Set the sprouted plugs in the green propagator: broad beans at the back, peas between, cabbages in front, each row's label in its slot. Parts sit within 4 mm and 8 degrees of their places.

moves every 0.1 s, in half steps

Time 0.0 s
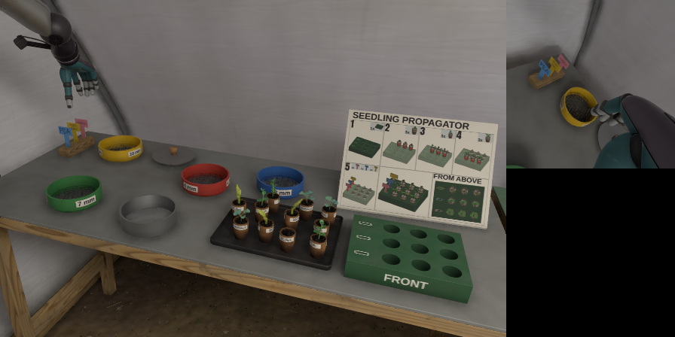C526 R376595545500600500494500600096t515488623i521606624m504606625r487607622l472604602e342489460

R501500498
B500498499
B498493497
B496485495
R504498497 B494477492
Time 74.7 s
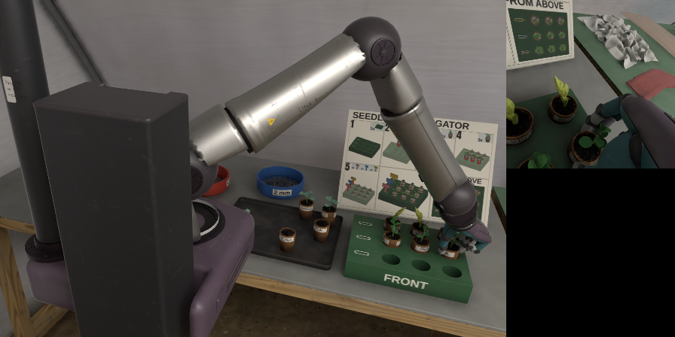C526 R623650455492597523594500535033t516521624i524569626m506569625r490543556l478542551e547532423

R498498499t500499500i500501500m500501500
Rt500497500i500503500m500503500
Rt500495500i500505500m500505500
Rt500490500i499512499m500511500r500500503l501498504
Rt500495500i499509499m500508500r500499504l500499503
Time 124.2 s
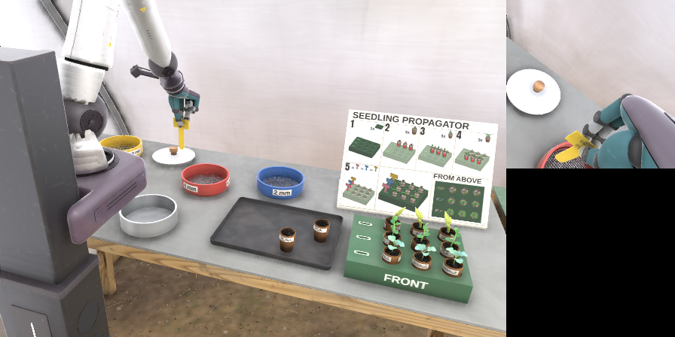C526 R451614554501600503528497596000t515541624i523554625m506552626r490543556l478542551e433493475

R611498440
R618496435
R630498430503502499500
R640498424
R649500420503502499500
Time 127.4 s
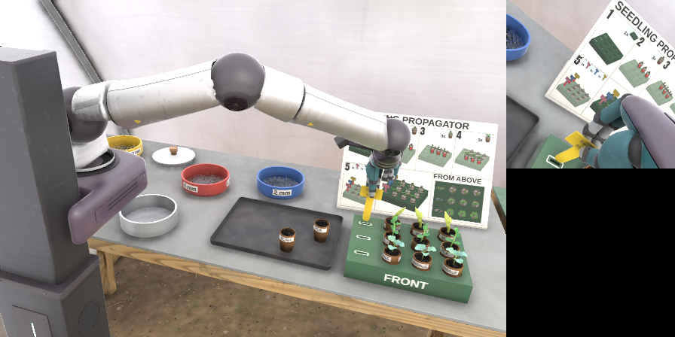C526 R580630485502600507528493596000t514541624i523554625m506552626r490543556l478542551e495549431

R499506497500476500500
R499506497500478500500
R499506497
R498506499
R498506499
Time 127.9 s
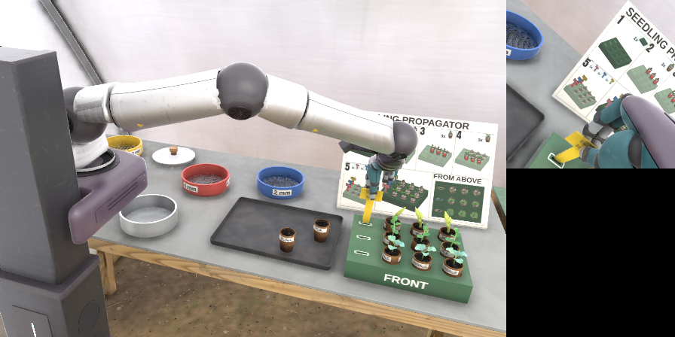C526 R580632484501600507518493598000t514541624i523554625m506552626r490543556l478542551e497554433

R497506501
R496508500
R495510502498500499500
R495512502497500496500
R495512502
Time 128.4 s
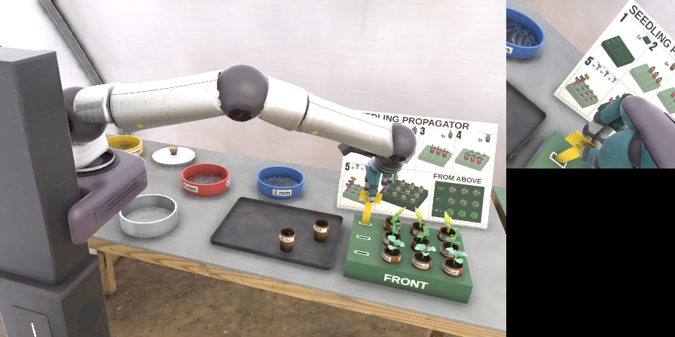C526 R580634485502600506518493598000t514541624i523554625m506552626r490543556l478542551e497554433

R495512502497500496500
R496512500
R497514501
R497514501498500499500
R497514501
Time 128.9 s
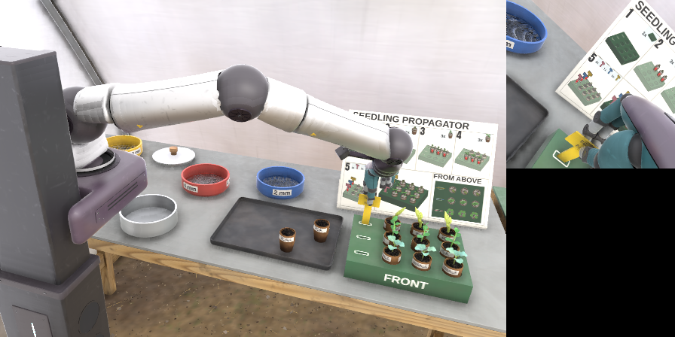C526 R579636485503600505518494598000t514541624i523554625m506552626r490543556l478542551e497555433

R498514499
R498514499
R498514499
R498512499
hold
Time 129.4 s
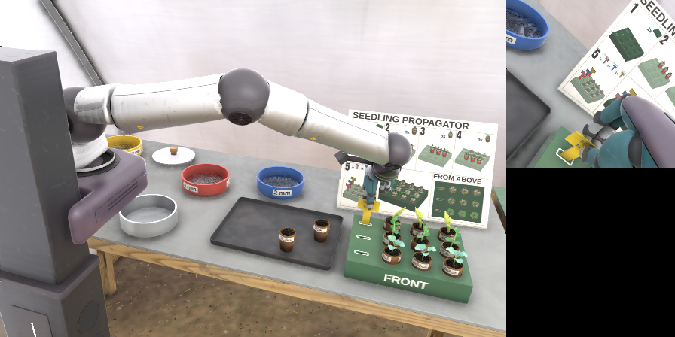C526 R579639485503600505518495598000t514541624i523554625m506552626r490543556l478542551e498556433

hold
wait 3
R496500500
R495502502
R492502502
R498498499
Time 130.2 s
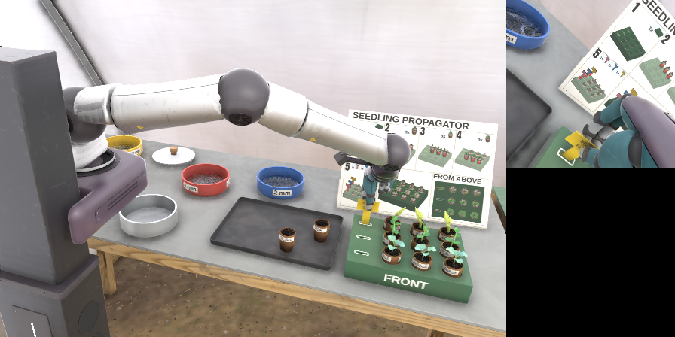C526 R579640485504600505518495598000t514541624i523554625m506552626r490543556l478542551e498556433

R498498499
R498498499
hold
hold
hold
R496496500t499514495
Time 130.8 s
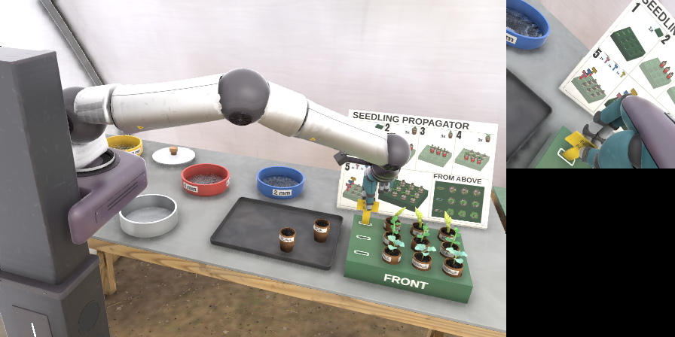C526 R579640485503600505518495598000t514541624i523554625m506552626r490543556l478542551e497556433

R496490500t500506498i500497499m500496498
R497470501t500499500i500501500m500501500
R495448502t500498500i500503500m500503500
R485428507t500496500i500505500m500505500
R465420515t500489499i500512500m500514499r500499502l500499502
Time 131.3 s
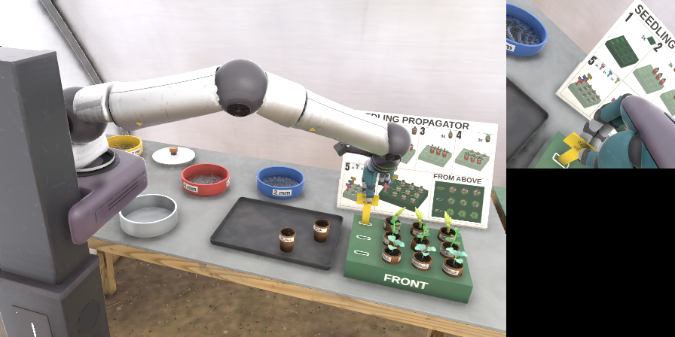C526 R578632486504600505518495598005t514537625i523558625m506556626r490543556l478542551e496552432

R433420532i500509500m500511499r500498506l501497503
R399426547t500493500r500499504l501498505
R371436561i501501500r500498506l500499503
R353448568m501500500r500499505l500500502
R343458571499502502500t501500500r500498503l500500502
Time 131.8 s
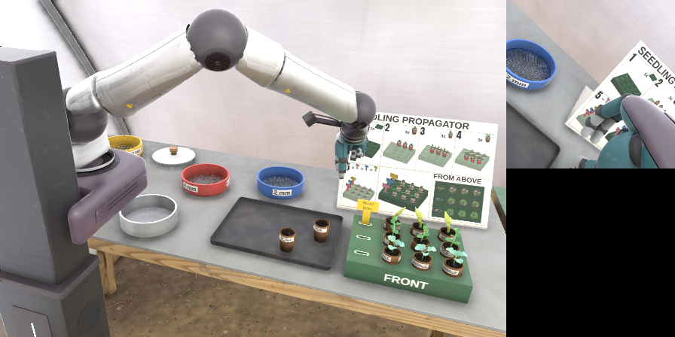C526 R558620496504600505518495598023t514528625i524565625m506566625r490540564l478539556e487532429

R340468572r500500502
R337474573l501500502
R337478573499502502500r500500501
R338480575r500500501l500500502
R338484575499502502500
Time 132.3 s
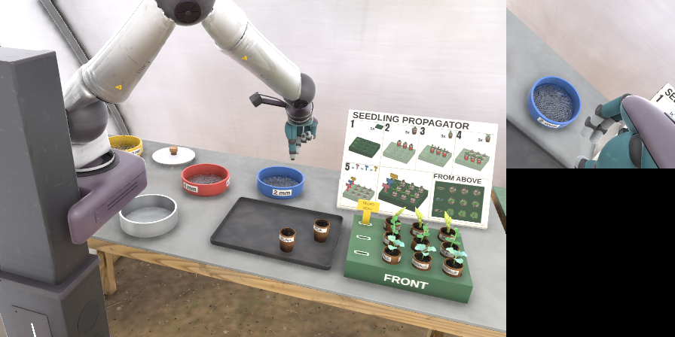C526 R528615510503600504519495598023t515528624i524565625m507566625r490540566l479539559e474514431

R338486575l500500501
R336488574499502502500
R336490574
R337492573499502502500
R339494574
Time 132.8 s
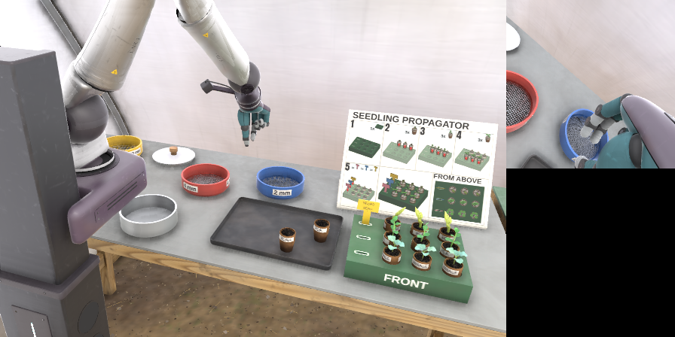C526 R497613525503600503521496598023t515528624i524565625m507566625r490540566l479539559e462503439

R339496574499502502500
R339496574
R339498574499504502500
R348498570
R357498565
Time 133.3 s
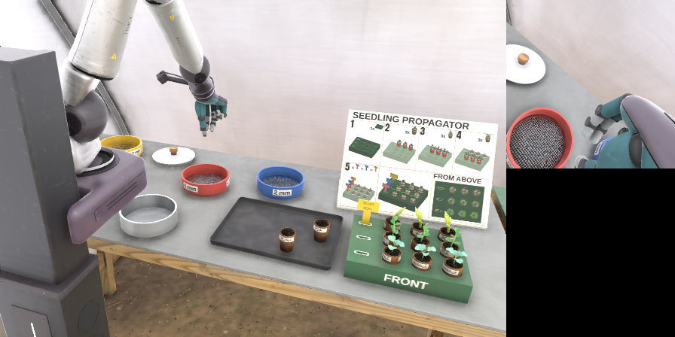C526 R470613538502600503522497597023t515528624i524565625m507566625r490540566l479539559e450495454

R367498560500502500500
R375500557500502500500
R381500556e416486570
R382500554500502500500e422492564
R382500554e431496556
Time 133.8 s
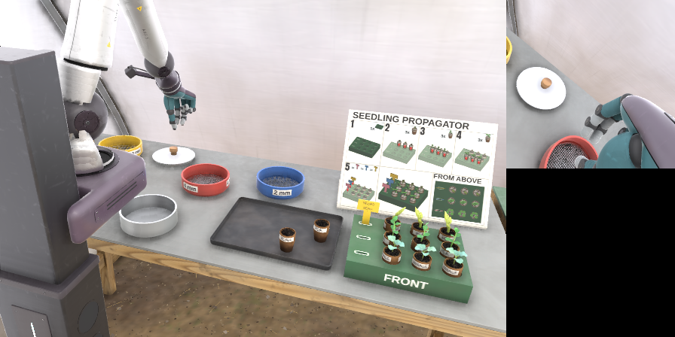C526 R444613551502600502524497597023t515528624i524565625m507566625r490540566l479539559e434491469

R379502555499502502500e441502554
R367504560e450508557
R355504564499502502500e460514565
R346506569499502502500
R341508570
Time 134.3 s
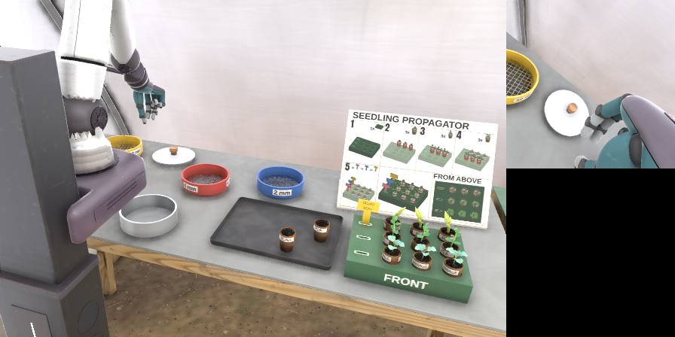C526 R421614562501600502525498597023t515528624i524565625m507566625r490540566l479539559e425493481

R340510572499504502500
R340512572
R340512572
R338512571499502502500
R340514572
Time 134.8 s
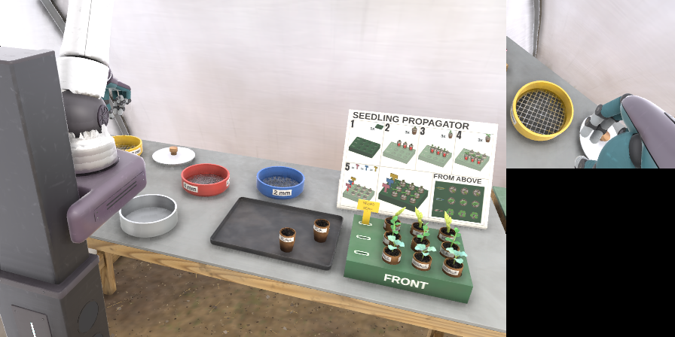C526 R388616579501600501527499596023t515528624i524565625m507566625r490540566l479539559e419500498

R340516572
R343520571500502500500
R343524571500502500500
R343528571
R346532569
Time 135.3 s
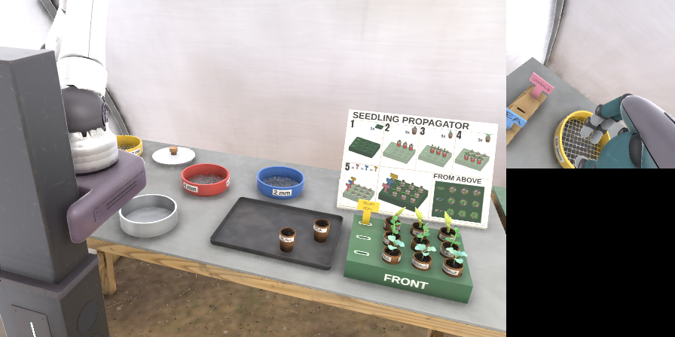C526 R358621593501600500528500596023t515528624i524565625m507566625r490540566l479539559e407514516

R358536564
R376540555
R406542542501502503500e426584535
R435542528
R464532517
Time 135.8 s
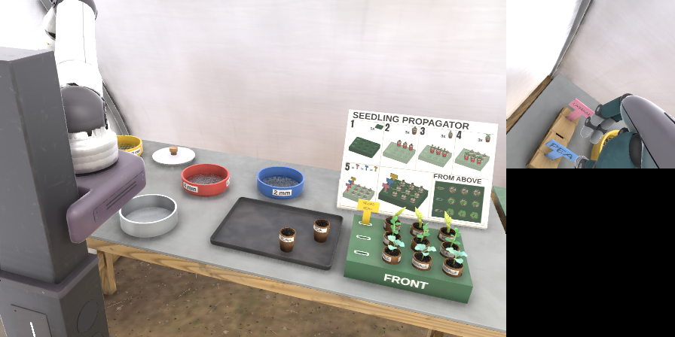C526 R337629603500600500529500596023t515528624i524565625m507566625r490540566l479539559e392532526

R483518507502500501500
R495506502
hold
hold
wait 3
R505496496
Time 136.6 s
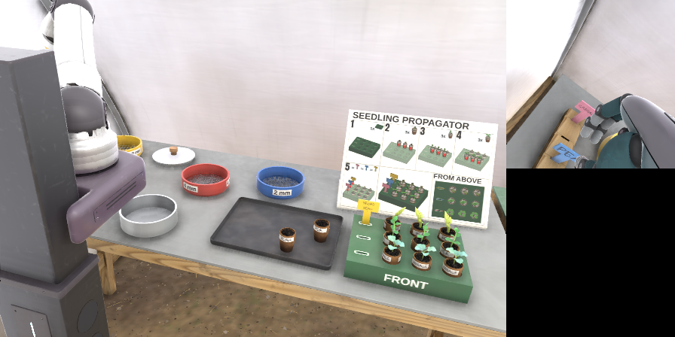C526 R335630604500600500529500596023t515528624i524565625m507566625r490540566l479539559e390535526

hold
hold
hold
hold
R503510499
R504526497
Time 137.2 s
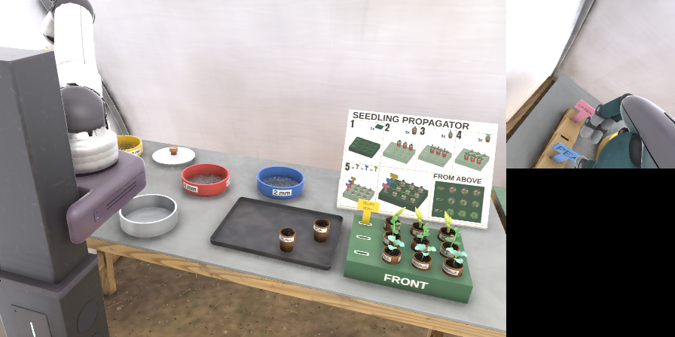C526 R336631604500600500529500596023t515528624i524565625m507566625r490540566l479539559e390534526

R504544497
R504554497
R503554499
R501546498t500505500i500496500m500496500
R501532498
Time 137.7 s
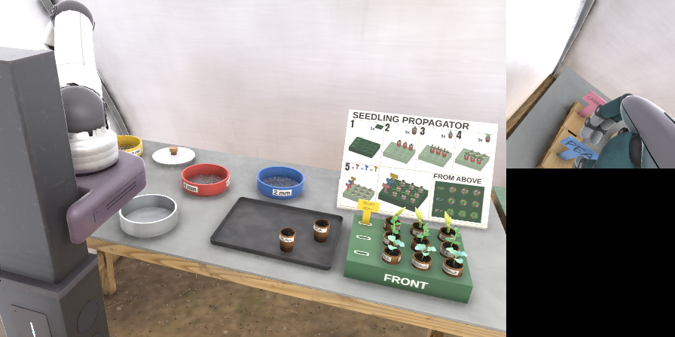C526 R336640604500600500529500596021t515529624i524565625m507565625r490540566l479539559e388539528

R502520496t500505500i500496500m500495500
R502510496t500504500i500496500m500495500
Rt500504500i500496500m500495500
Rt500504500i500495500m500495500
Rt500504500i500495500m500495500
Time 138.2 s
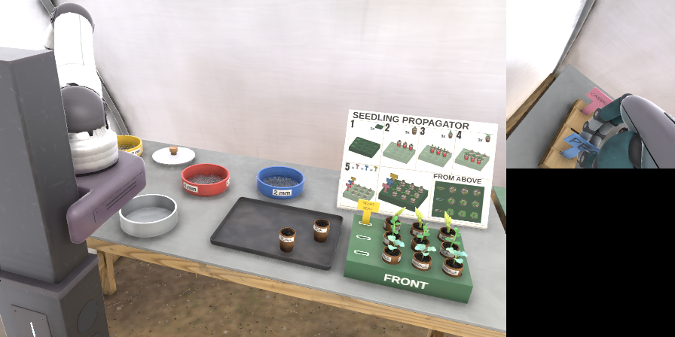C526 R336643604500600500529500596005t515537624i524557625m507556625r490540566l479539559e388541529

Rt500505500i500495500m500495500
Rt500505500i500495500m500495500
Rt500501500i499498500m500499500
Rt500507497i499498498m499498498r500500499l500500499
Rt501513495i498495498m499495497r500500497l501500497
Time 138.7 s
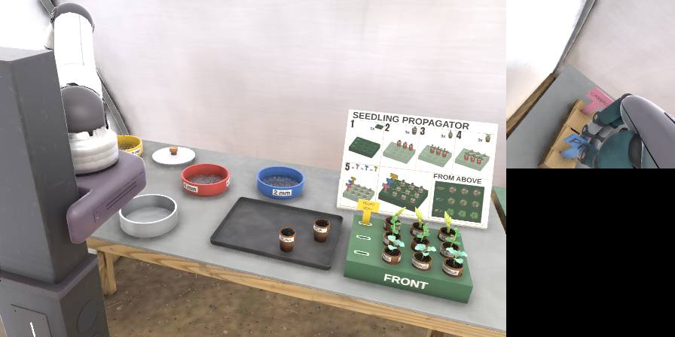C526 R336643604500600500529500596000t515539624i524554625m506553625r490540566l478539559e388541529

Rt502516493i498494497m499493496
Rt502514494i498493497r500500497l501501497
Rt501514495i499492497r500500497l501501497
R501494498r500500497
R501476498r500500497l500500498
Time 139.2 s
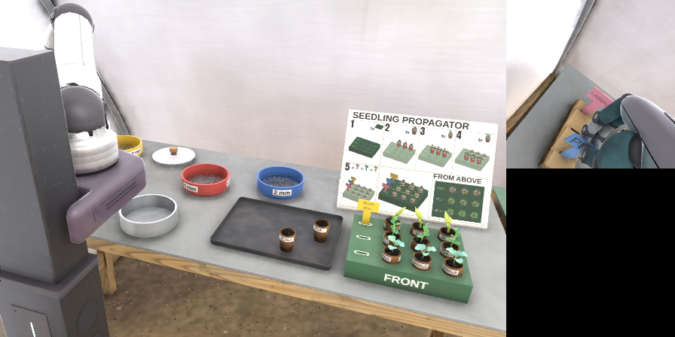C526 R336643604500600500529500596000t515540624i524553625m506553625r490540561l479540555e388541529

R504454497
R515434493i498494498r500501497l500500498
R531422485
R564420471
R596424457i498493497r499501498l500501499
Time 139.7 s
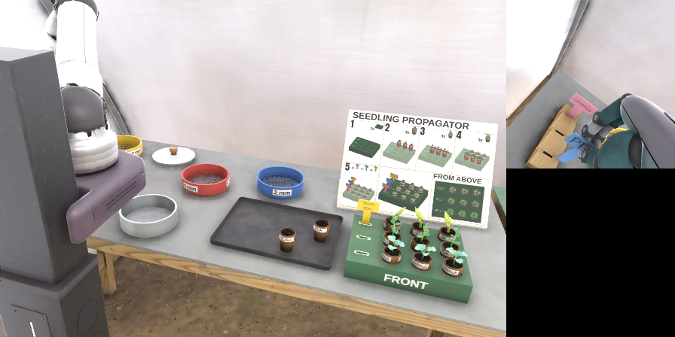C526 R340632602500600500529500596000t515540624i524553625m506553625r490541558l479540552e392533526

R626434444e579396447
R642446436
R652456430
R653464429501500498500r500502499l500501499
R657470426
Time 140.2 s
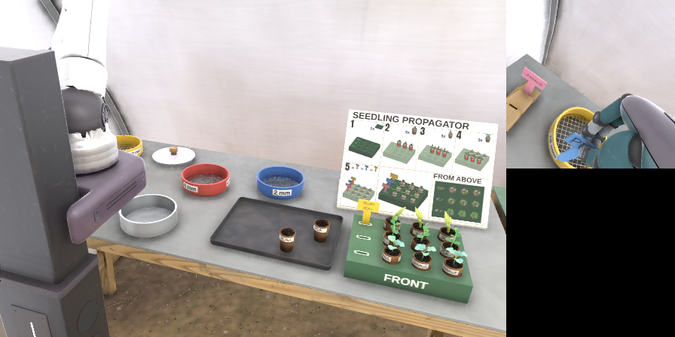C526 R365621591500600501529499596000t515540624i524553625m506553625r490542556l478541551e408513514

R657474426
R658476424
R656480423
R657482422500500500500
R657484422
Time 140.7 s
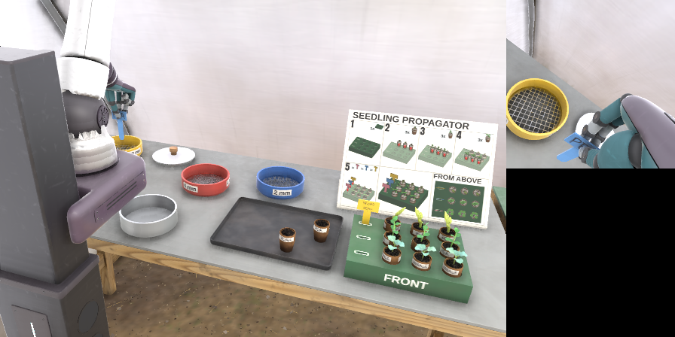C526 R398617576500600502528498596000t515540624i524553625m506553625r490543556l478542550e420500498

R655486421
R654488418500500500500
R654490418
R653492417501500498500
R643494421
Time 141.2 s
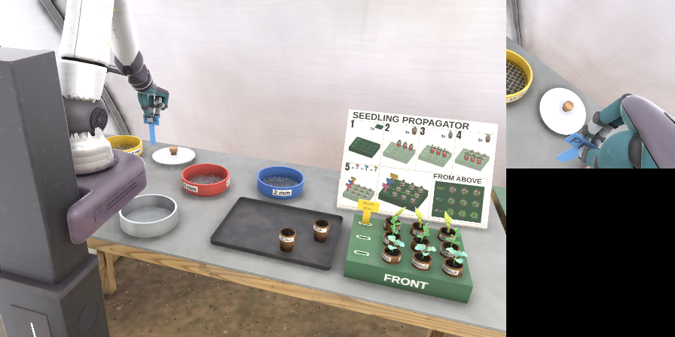C526 R427615561501600503528497596000t515540624i524553625m506553625r490543556l478542550e426493482

R632496426
R623496430
R617498432500502500500
R614496433
R617498432503500499500
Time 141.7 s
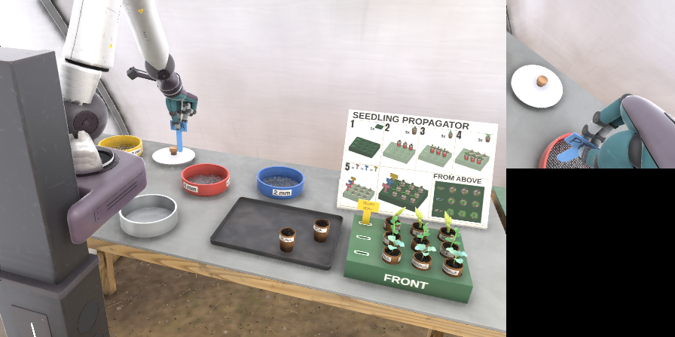C526 R450614548501600503529497596000t515540624i524553625m506553625r490543556l478542550e436492470

R620496431
R626498428
R635496424
R644498417
R648500412503500499500
